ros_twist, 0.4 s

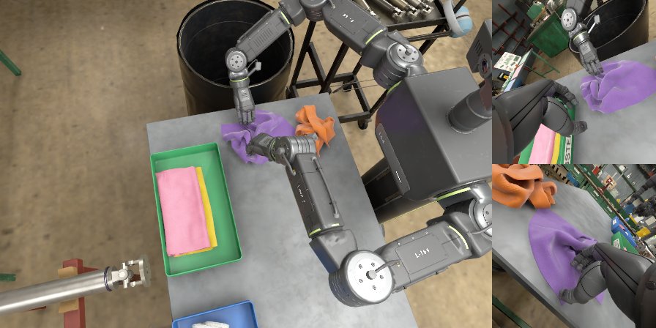R 429 -336 839, 0 5 -100, -10 99 5, 46, tips 13 10 104, 18 68 105, 3 68 105, -11 69 102, -23 71 92. L 439 -116 987, -4 6 -100, -50 86 7, 32, tips 13 -17 105, 18 -61 105, 4 -62 105, -11 -62 102, -23 -64 92. Base. Camera 621 211 1809, -14 -35 -93, -97 23 6

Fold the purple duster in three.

right_twist: {linear: {x: 0.000, y: 0.000, z: -0.010}, angular: {x: 0.00, y: 0.00, z: 0.00}}
right_gripper: {position: 0.046}
right_thumb: {thumb_x: 0.000, thumb_y: 0.000, thumb_z: 0.000}
right_index: {index_x: 0.000, index_y: 0.000, index_z: 0.000}
right_middle: {middle_x: 0.000, middle_y: 0.000, middle_z: 0.000}
right_ring: {ring_x: 0.000, ring_y: 0.000, ring_z: 0.000}
right_little: {little_x: 0.000, little_y: 0.000, little_z: 0.000}
left_twist: {linear: {x: 0.000, y: 0.000, z: 0.000}, angular: {x: 0.00, y: 0.00, z: 0.00}}
left_gripper: {position: 0.032}
left_thumb: {thumb_x: 0.000, thumb_y: 0.000, thumb_z: 0.000}
left_index: {index_x: 0.000, index_y: 0.000, index_z: 0.000}
left_middle: {middle_x: 0.000, middle_y: 0.000, middle_z: 0.000}
left_ring: {ring_x: 0.000, ring_y: 0.000, ring_z: 0.000}
left_little: {little_x: 0.000, little_y: 0.000, little_z: 0.000}
cmd_vel: {linear: {x: 0.000, y: 0.000}, angular: {z: 0.000}}
